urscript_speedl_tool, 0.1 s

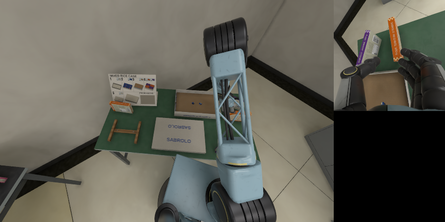R 512 830 598, 58 80 14, -26 35 -90, 48, tips 0 -37 176, 30 37 178, 0 35 178, -30 37 178. Base. Camera 1019, 0 83 55, 100 0 0

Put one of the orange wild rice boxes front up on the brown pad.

speedl(in_tool([0.061, 0.013, 0.066, -0.24, 0.63, -0.81]), a=5)
rq_move(190)
set_thumb([0.000, 0.046, -0.020])
set_index([0.000, -0.017, -0.010])
set_middle([0.000, -0.020, -0.010])
set_ring([0.000, -0.022, -0.010])
set_base([0.000, 0.000, 0.00])
